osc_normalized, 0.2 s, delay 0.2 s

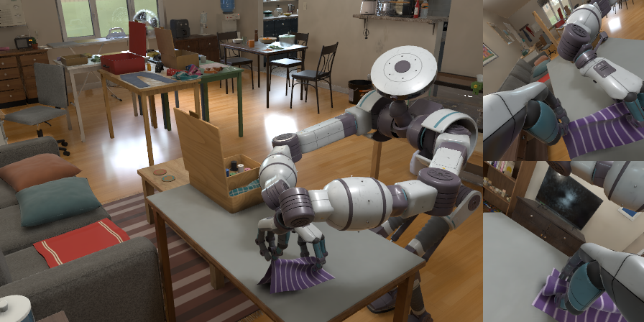R 767 305 36, -4 20 -98, -20 96 20, 27, tips 22 32 153, 30 79 155, 5 81 154. L 929 336 135, 0 0 -100, -20 98 0, 0, tips 21 -54 150, 30 -67 153, 6 -67 153. Base. Camera 1440 1294 915, -36 -84 -40, -91 41 -3

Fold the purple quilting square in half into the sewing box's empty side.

[0.001, -0.010, -0.001, 0.000, 0.000, 0.000, 0.77, 0.001, 0.017, 0.000, 0.000, -0.016, 0.000, 0.000, -0.019, 0.000, 0.000, 0.000, 0.000, 0.000, 0.000, 0.000, 1.00, 0.000, 0.000, 0.000, 0.000, 0.000, 0.000, 0.000, 0.000, 0.000, 0.000, 0.000, 0.000]
